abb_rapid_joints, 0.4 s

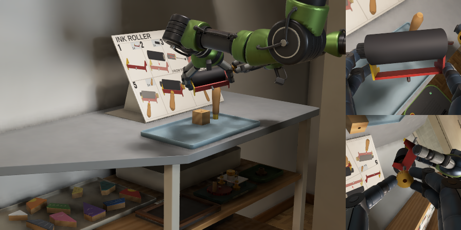R joints -10 -20 106 7 -21 -86, 503 -45 187, 59 78 -21, -67 61 41, 17, tips 0 -17 145, 12 17 146, -12 17 146. L joints 0 6 89 60 -103 40, 536 54 155, 38 -54 -75, -73 -67 12, 111, tips 0 69 146, 12 -68 147, -12 -52 147. Torso joints 748. Base. Camera -484 1368 473, 64 -73 -25, -75 -66 1
T_ROB_R: MoveAbsJ [-10.4,-19.9,105.8,7.1,-21.0,-86.0], vmax, fine, tool0;
T_ROB_R: g_MoveTo 16.5;
T_ROB_R: Set_thumb [0.0,-17.0,144.5];
T_ROB_R: Set_index [11.5,16.7,146.2];
T_ROB_R: Set_middle [-11.5,16.6,146.2];
T_ROB_L: MoveAbsJ [0.2,6.0,89.4,60.5,-103.0,39.6], vmax, fine, tool0;
T_ROB_L: g_MoveTo 111.2;
T_ROB_L: Set_thumb [0.0,68.6,145.9];
T_ROB_L: Set_index [11.5,-67.8,146.7];
T_ROB_L: Set_middle [-11.5,-51.7,146.6];
Set_torso [747.7];
Set_base [0.0,0.0,0.0];

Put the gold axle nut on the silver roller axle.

T_ROB_R: MoveAbsJ [-12.0,-20.1,105.2,0.9,-19.6,-79.0], vmax, fine, tool0;
T_ROB_R: g_MoveTo 1.9;
T_ROB_R: Set_thumb [0.0,-8.0,141.5];
T_ROB_R: Set_index [11.5,8.6,143.5];
T_ROB_R: Set_middle [-11.5,6.6,142.3];
T_ROB_L: MoveAbsJ [0.3,5.9,89.5,60.5,-103.1,39.6], vmax, fine, tool0;
T_ROB_L: g_MoveTo 96.4;
T_ROB_L: Set_thumb [0.0,43.6,149.9];
T_ROB_L: Set_index [11.5,-45.1,150.2];
T_ROB_L: Set_middle [-11.5,-29.2,145.6];
Set_base [0.1,0.1,0.0];
